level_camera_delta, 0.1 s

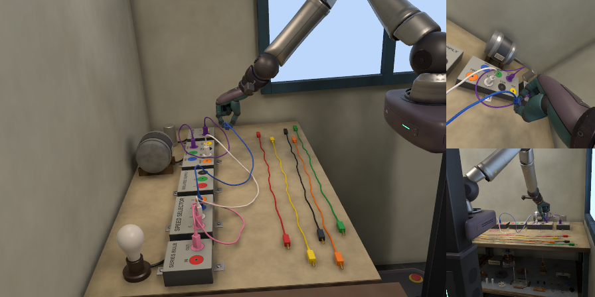R -23 463 1262, -11 99 10, -95 -13 28, 1, tips 15 35 124, 17 57 125, 7 45 63, -10 43 56, -22 42 51. Base. Camera 580, -3 40 92, 100 8 0

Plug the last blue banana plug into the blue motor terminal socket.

R467491478477507507499t504527488i505474487m500500500r500500501l501500500 B500500500
